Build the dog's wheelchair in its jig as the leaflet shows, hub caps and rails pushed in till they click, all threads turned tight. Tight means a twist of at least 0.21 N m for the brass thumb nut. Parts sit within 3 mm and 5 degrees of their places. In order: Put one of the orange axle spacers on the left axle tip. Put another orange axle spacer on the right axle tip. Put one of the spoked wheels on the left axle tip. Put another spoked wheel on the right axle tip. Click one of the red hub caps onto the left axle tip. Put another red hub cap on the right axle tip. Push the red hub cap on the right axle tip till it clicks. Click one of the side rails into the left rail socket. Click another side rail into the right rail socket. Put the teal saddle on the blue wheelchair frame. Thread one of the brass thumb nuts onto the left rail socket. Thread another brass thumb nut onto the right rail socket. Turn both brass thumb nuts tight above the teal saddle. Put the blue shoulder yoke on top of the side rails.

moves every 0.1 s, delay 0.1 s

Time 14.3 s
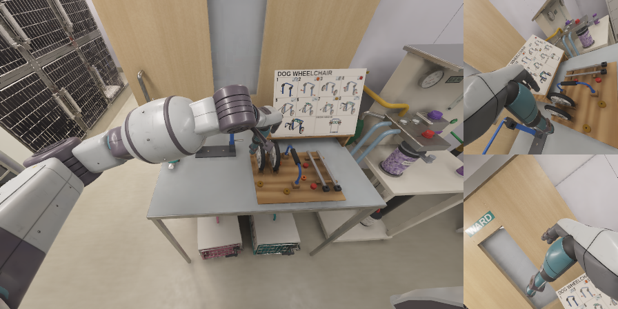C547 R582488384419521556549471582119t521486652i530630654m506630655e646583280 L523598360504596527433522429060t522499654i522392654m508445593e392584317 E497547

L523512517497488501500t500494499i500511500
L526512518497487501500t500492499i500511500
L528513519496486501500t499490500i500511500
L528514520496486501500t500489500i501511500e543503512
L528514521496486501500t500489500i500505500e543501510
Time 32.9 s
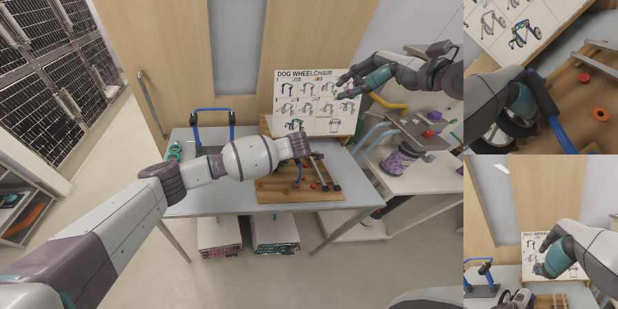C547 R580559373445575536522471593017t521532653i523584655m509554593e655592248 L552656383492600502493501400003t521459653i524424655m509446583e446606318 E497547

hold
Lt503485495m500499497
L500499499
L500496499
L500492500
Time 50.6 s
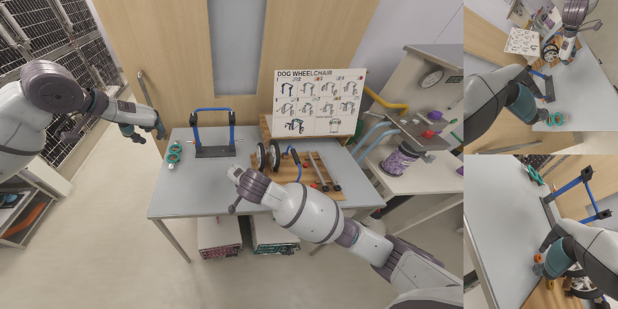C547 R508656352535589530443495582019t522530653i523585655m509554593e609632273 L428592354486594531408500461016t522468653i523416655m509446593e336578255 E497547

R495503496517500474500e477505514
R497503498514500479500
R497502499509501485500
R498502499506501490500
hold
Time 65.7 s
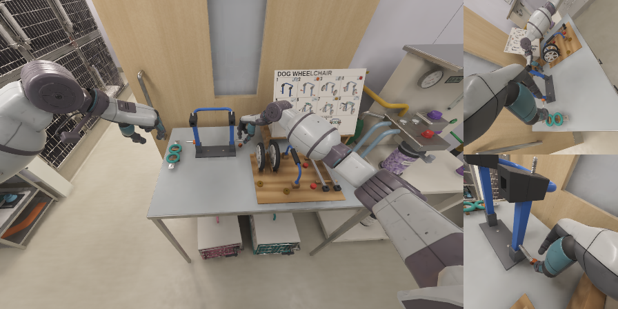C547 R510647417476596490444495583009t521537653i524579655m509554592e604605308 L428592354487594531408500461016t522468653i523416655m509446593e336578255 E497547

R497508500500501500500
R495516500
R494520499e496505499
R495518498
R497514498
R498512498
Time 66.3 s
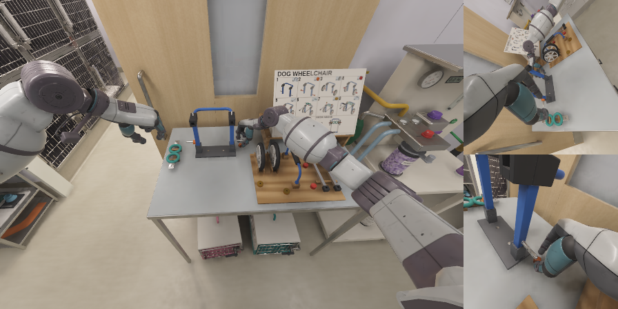C547 R508655417476596490445495583009t521537653i524579655m509554592e602608308 L428592354487594531408500461016t522468653i523416655m509446593e336578255 E497547

R499506500
hold
R500503500
hold
Rt500501500
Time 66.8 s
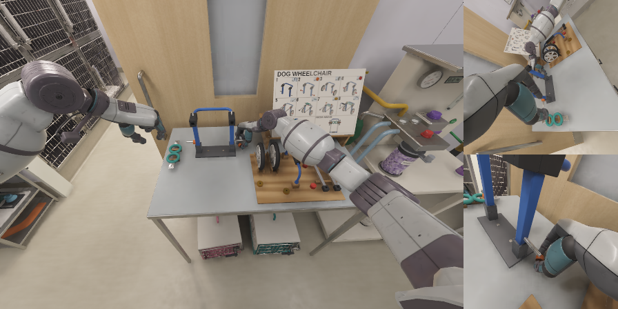C547 R508657417476596490445495583009t522537653i524579655m509554592e601609308 L428593354487594531408500461016t522468653i523416655m509446593e336578255 E497547

R500501500t500504500i500496500
R500500500
R500499500t500504500i500496500
Rt500504500i501496500
Ri501496500
Rt500503500i501496500
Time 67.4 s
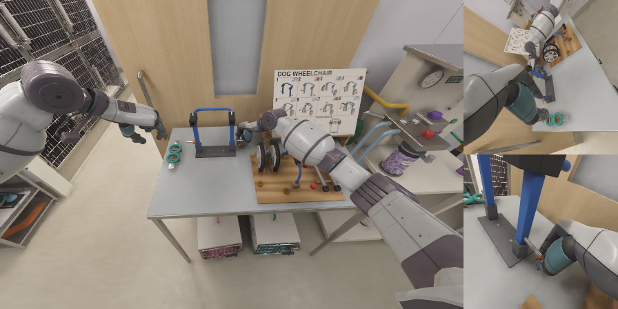C547 R508656416476596490445495583002t522542653i524574655m509554592e602608307 L428592354487594531408500461016t522468653i523416655m509446593e336578255 E497547

Rt500501500i500499500
Rt500504499i500496499m500500498
Rt501508497i501493497m500499496
R500499500
R502494501t500508498i501492498m500500496
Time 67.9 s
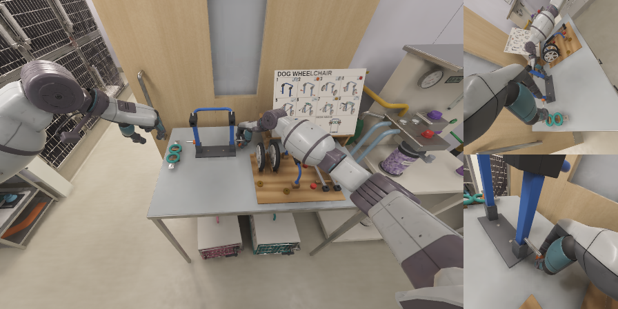C547 R508656416476596490445495583000t522543653i524572655m509554591e602608307 L428592354487594531408500461016t522468653i523416655m509446593e336578255 E497547

R504487501m500500496
R506481502m500500496
R505479502t501508498m500500496
R505478502
R505478502t502508498m500500496
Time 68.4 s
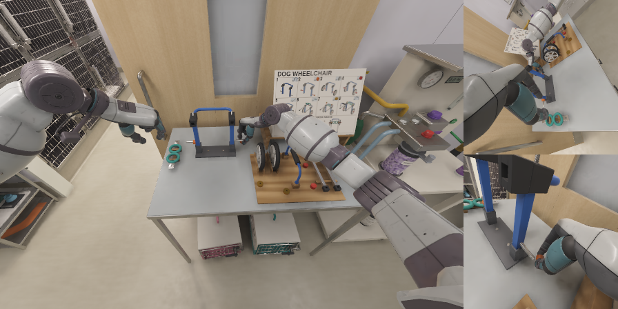C547 R510649417476596490445494583000t521544653i524571655m509554584e604606308 L428592354487594531408500461016t522468653i523416655m509446593e336578255 E497547

R506475502
R507471501500499499500
R507462498500497499500m500501498
R507452495501495499500e512479507
R507444491501494499500e515475506
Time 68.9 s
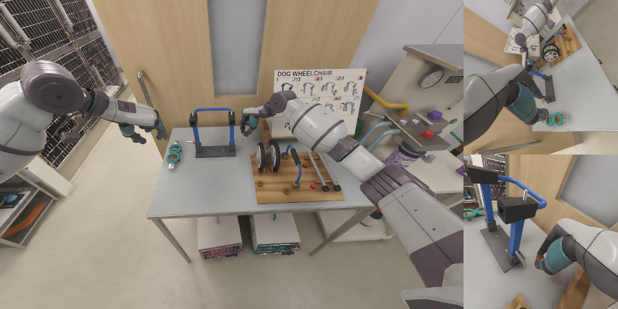C547 R513635417477597490443495582000t521544653i524571655m509554580e607600310 L428592354487594531408500461016t522468653i523416655m509446593e336578255 E497547

R508443485501493498500
R506451470502490498500
R504466455502488498500
R501489444502488497500
R498506439502489497500
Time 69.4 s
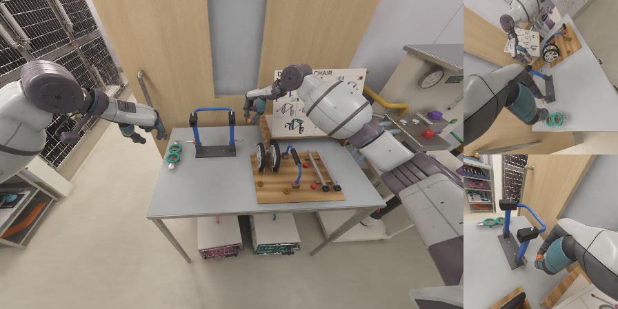C547 R517609405481598491431494572000t521544653i524571655m509555579e617590309 L428593354487594531408500461016t522468653i523416655m509446593e336578255 E497547

R493521439502489498500e524509473
R488529444501489498500e518510476
R479539458501489498500
R470547473501490498500
R464552491501492498500
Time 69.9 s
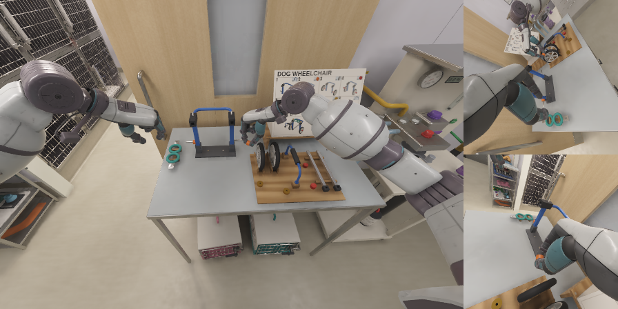C547 R510622376488599494418494556000t521544653i524571655m509555579e624598298 L428592354487594531408500461016t522468653i523416655m509446593e336578256 E497547

R462550506501494499500
R463547515501495499500
R466545515501495499500
R473539512
R482532508502498500500
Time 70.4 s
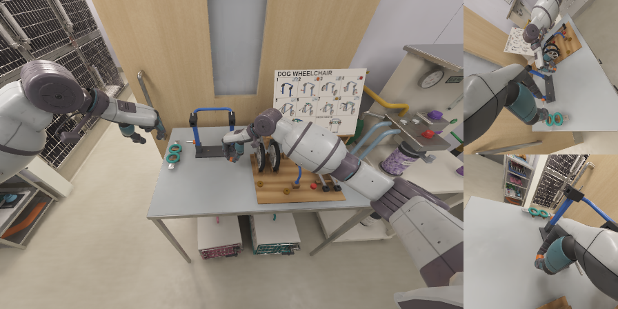C547 R494644379491599493412496548000t522544653i524571655m509555579e611607302 L428592354486594531408500461016t522468653i523416655m509446593e336578255 E497547

R491523504
R497516501
R500508501
hold
hold
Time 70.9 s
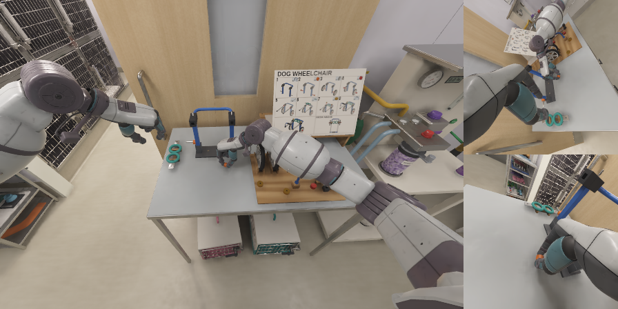C547 R488656381492600495411495546000t522544653i524571655m509555579e605612303 L428592354487594531408500461016t522468653i523416655m509446593e336578255 E497547

hold
R500501499
R500502500
R500504500
R500505500
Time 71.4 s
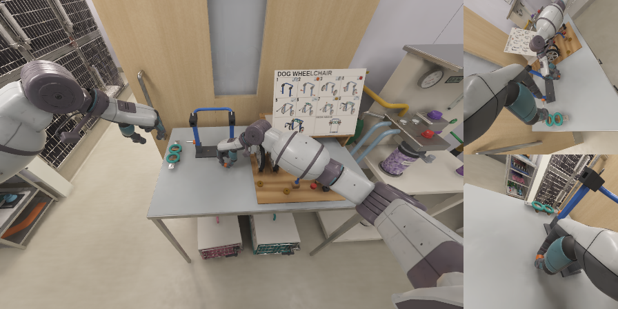C547 R489656381491600495411495546000t522544653i524571655m509555579e605612303 L428592354487594531408500461016t522468653i523416655m509446593e336578255 E497547

R500505500
R500498500t501506499m500501499
hold
R500499501
Rt501507498i501494498
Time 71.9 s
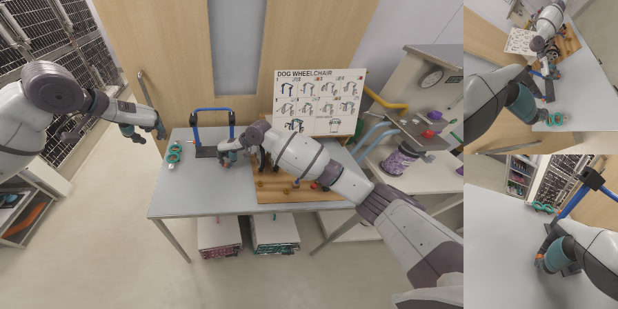C547 R489656381492600495411495546000t522544653i524570655m509556578e605612302 L428592354487594531408500461016t522468653i523416655m509446593e336578255 E497547

hold
hold
Rt501503499i501497499
Rt500499500i500499500
Ri499500500
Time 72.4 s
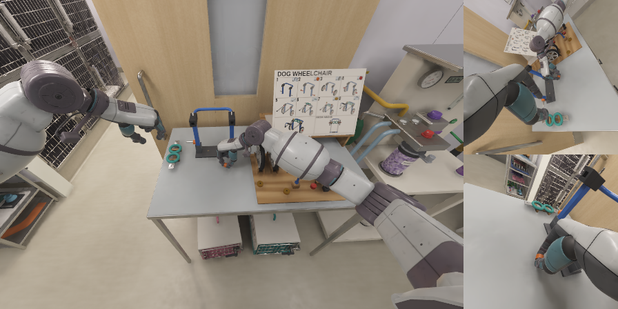C547 R489656381491600495411495546000t522544653i525571655m509556578e605612302 L428592354487594531408500461016t522468653i523416655m509446593e336578255 E497547

Rt500499500i500501500
Rt500499500
Rt500499500i500501500
Rt500495500i499505500m500500501
Rt500492500i499508500m500500502
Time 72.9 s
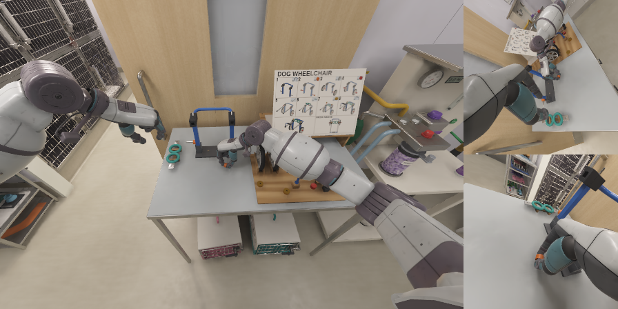C547 R489656381491600495411495546002t521542653i524573655m509556578e605612302 L428592354487594531408500461016t522468653i523416655m509446593e336578255 E497547

Rt500491500i499510500m500498509
Rm500499506
Ri499504500m500499509
Rm500500506
Rm499500506
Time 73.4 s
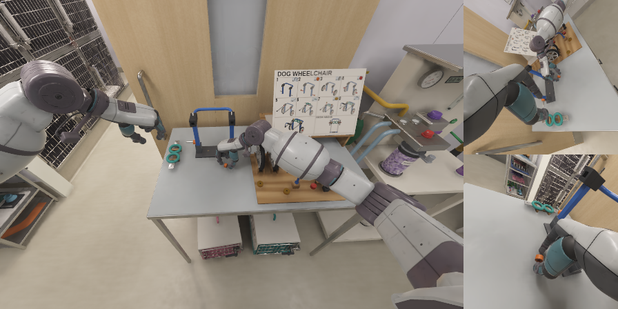C547 R489656381491600495411495546016t521533653i523584655m509554588e605612302 L428592354487594531408500461016t522468653i523416655m509446593e336578255 E497547

hold
R500496500
R500489500m500500501
R500483500500504501500
R502483499499511504500
